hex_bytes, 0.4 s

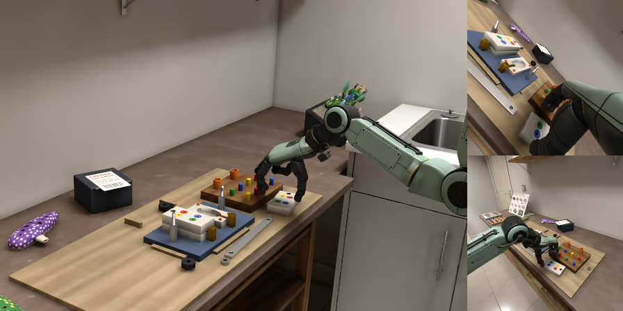R 153 605 1452, -3 99 16, -93 -8 36, 74, tips 19 9 148, 31 102 150, 8 102 149, -14 49 80. Base. Camera 1477, 2 33 94, 100 -5 0

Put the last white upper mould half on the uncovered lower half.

8087FB83C8008008005A3800800800800800800800800800800800800800800800
